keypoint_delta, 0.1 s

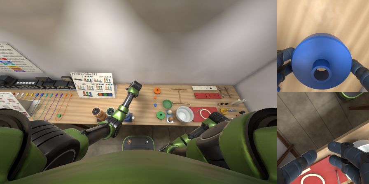R 518 759 94, 0 100 0, -88 -1 48, 16, tips 0 -17 145, 12 16 147, -12 16 147. L -38 840 484, 0 100 1, -27 -1 96, 76, tips 0 46 145, 12 -47 146, -12 -47 147. Base. Camera 968, 0 86 50, 100 0 0

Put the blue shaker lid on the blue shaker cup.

R500500500500500500500500500t500499501i500500500m500500500 L484449455492500479507498516t500483498i500516499m500514499 B500500500
